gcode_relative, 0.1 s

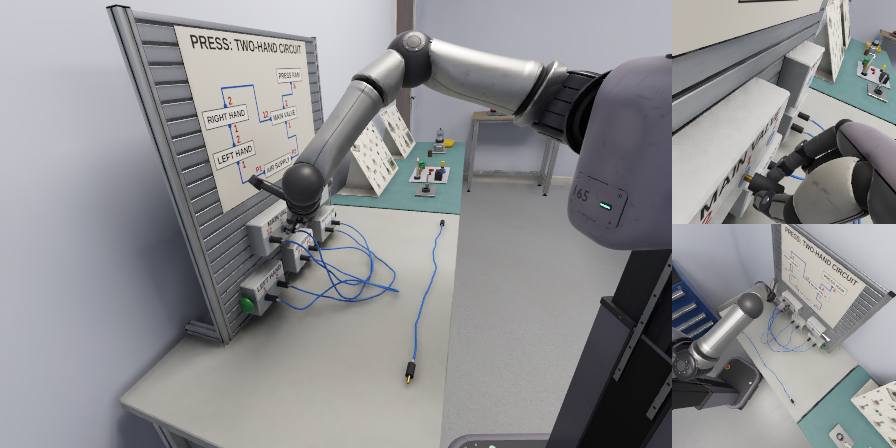R 581 -232 175, 48 -19 -85, -36 -93 0, 3, tips 14 29 104, 15 50 105, 6 38 53, -8 36 46. Base. Camera 437 380 479, 6 -90 -44, -100 -3 -8

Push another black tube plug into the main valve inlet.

G91 G1 X-5.1 Y2.2 Z-0.8 A0.0 B-0.4 C0.3 S5.6
M100 (thumb) 0.0 -1.0 0.1
M100 (index) -0.1 1.1 0.2
